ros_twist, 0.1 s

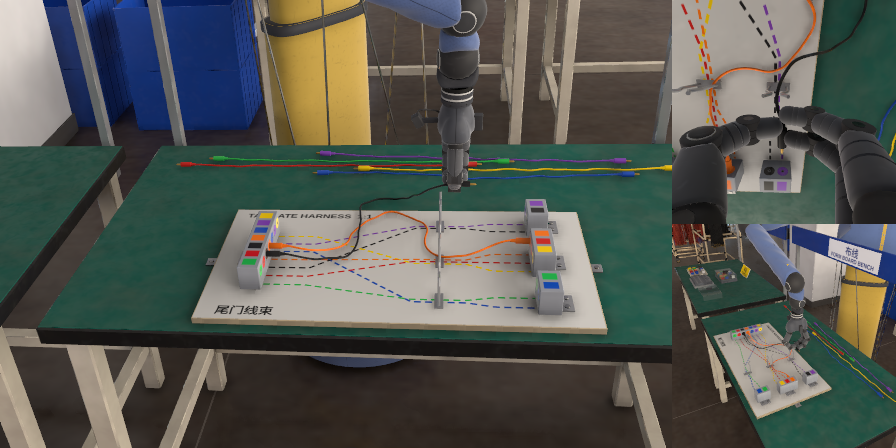R 704 -303 106, -1 0 -100, -68 73 0, 0, tips 0 -13 159, 15 4 160, -15 11 161. Base. Camera 1667 -1316 882, -68 51 -52, 62 78 -6

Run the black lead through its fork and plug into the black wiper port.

twist: {linear: {x: 0.016, y: 0.008, z: -0.010}, angular: {x: 0.00, y: 0.00, z: 0.00}}
gripper: {position: 0.000}
thumb: {thumb_x: 0.000, thumb_y: -0.020, thumb_z: 0.010}
index: {index_x: 0.000, index_y: 0.018, index_z: 0.010}
middle: {middle_x: 0.000, middle_y: 0.019, middle_z: 0.009}
cmd_vel: {linear: {x: 0.000, y: 0.000}, angular: {z: 0.00}}
